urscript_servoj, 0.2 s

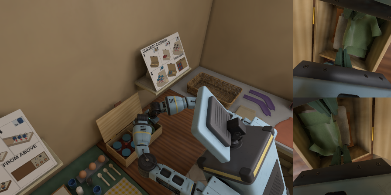R joints 134 0 -114 51 -79 68 139, 696 -22 80, 29 1 -96, 96 1 29, 9. L joints 122 16 -87 64 81 -74 -42, 694 78 83, 30 -14 -94, -95 0 -30, 2. Torso joints 335. Base. Camera 81 684 1141, 51 -57 -65, -74 -67 0
servoj([2.3310, 0.0042, -1.9832, 0.8937, -1.3709, 1.1827, 2.4344]) # right
rq_move(234) # right
servoj([2.1243, 0.2805, -1.5215, 1.1165, 1.4170, -1.3001, -0.7385]) # left
rq_move(249) # left
set_torso([0.335])
set_base([0.000, 0.000, 0.0000])

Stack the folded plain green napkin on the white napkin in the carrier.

servoj([2.2915, -0.0333, -1.9832, 0.7926, -1.3740, 1.1737, 2.3826]) # right
rq_move(241) # right
servoj([2.1169, 0.2531, -1.5436, 1.0458, 1.4253, -1.2610, -0.7788]) # left
rq_move(242) # left
set_torso([0.337])
